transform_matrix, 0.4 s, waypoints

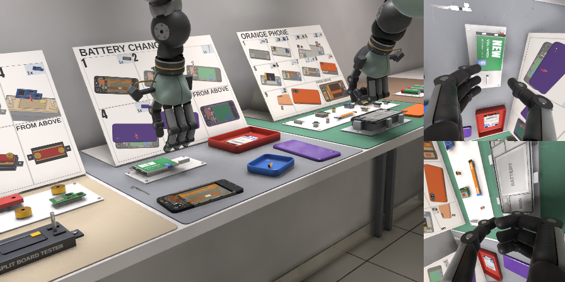R 517 -290 93, 50 -6 -86, -87 -1 -50, 0, tips 0 0 145, 23 11 108, 0 11 108, -23 11 108. L 566 236 72, 22 1 -98, 97 12 22, 48, tips 0 34 145, 23 -32 147, 0 -32 146, -23 -32 146. Camera -276 615 318, 83 -48 -27, -51 -86 -6
right matrix: -0.019 -0.867 0.498 0.517 -0.998 -0.015 -0.063 -0.290 0.061 -0.498 -0.865 0.093; gripper: 0.000; thumb: 0.000 0.000 0.145; index: 0.023 0.011 0.108; middle: 0.000 0.011 0.108; ring: -0.023 0.011 0.108
left matrix: -0.118 0.968 0.222 0.566 0.993 0.119 0.008 0.236 -0.019 0.221 -0.975 0.072; gripper: 0.048; thumb: 0.000 0.034 0.145; index: 0.023 -0.032 0.147; middle: 0.000 -0.032 0.146; ring: -0.023 -0.032 0.146

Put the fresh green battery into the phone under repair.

right matrix: -0.018 -0.867 0.498 0.517 -0.998 -0.014 -0.061 -0.290 0.060 -0.498 -0.865 0.093; middle: 0.000 0.012 0.108
left matrix: -0.119 0.993 0.002 0.558 0.993 0.119 0.011 0.274 0.010 0.003 -1.000 0.047; gripper: 0.049; ring: -0.023 -0.033 0.146
